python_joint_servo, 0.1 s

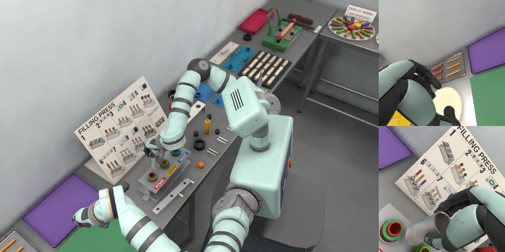R joints 131 26 -90 103 -130 107 -95, 448 73 200, 0 -1 -100, 97 -26 0, 27, tips 13 20 104, 20 59 105, 5 59 105. L joints 52 122 -20 108 127 -83 61, 452 440 334, 0 0 -100, -97 -26 0, 21, tips 14 -16 90, 14 -62 92, 5 -37 63. Torso joints 180. Base. Camera 59 691 1181, 24 -62 -75, -93 -36 0
right.servo_j([2.283, 0.459, -1.575, 1.797, -2.277, 1.861, -1.664])
right.gripper.move(0.027)
right.move_thumb(0.013, 0.020, 0.104)
right.move_index(0.020, 0.059, 0.105)
right.move_middle(0.005, 0.059, 0.105)
left.servo_j([0.900, 2.133, -0.345, 1.890, 2.209, -1.457, 1.073])
left.gripper.move(0.021)
left.move_thumb(0.014, -0.016, 0.090)
left.move_index(0.014, -0.062, 0.092)
left.move_middle(0.005, -0.037, 0.063)
torso.move(0.180)
base.move(0.000, 0.000, 0.000)

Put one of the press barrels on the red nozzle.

right.servo_j([2.282, 0.374, -1.578, 1.697, -2.277, 1.844, -1.669])
right.gripper.move(0.012)
right.move_thumb(0.014, 0.033, 0.101)
right.move_index(0.019, 0.053, 0.104)
right.move_middle(0.005, 0.054, 0.103)
left.servo_j([0.898, 2.132, -0.342, 1.891, 2.210, -1.458, 1.075])
left.move_thumb(0.014, -0.016, 0.091)
